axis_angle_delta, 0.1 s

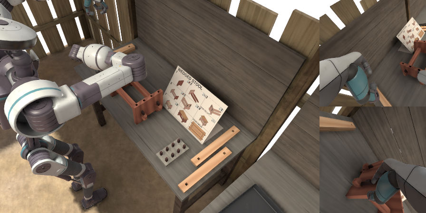R 483 169 170, 3 -44 -90, 100 1 2, 15, tips 21 33 153, 23 82 154, 8 55 93. L 600 388 470, 0 0 -100, -91 42 0, 19, tips 24 -30 133, 25 -85 135, 9 -54 92. Base. Camera 52 -949 1323, 37 48 -79, 79 -62 0

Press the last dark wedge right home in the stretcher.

right position: 0.2 -0.6 -1.9; rotation: -0.24 0.94 -0.25 1.6; gripper: 2.1; thumb: 0.0 0.0 0.0; index: -0.1 1.1 0.2; middle: 0.0 0.0 0.0
left position: 0.2 0.0 0.0; rotation: 0.33 0.94 -0.01 0.1; gripper: 1.9; thumb: 0.0 0.0 0.0; index: 0.0 0.0 0.0; middle: 0.0 0.0 -0.1
base: 0.0 0.0 0.0
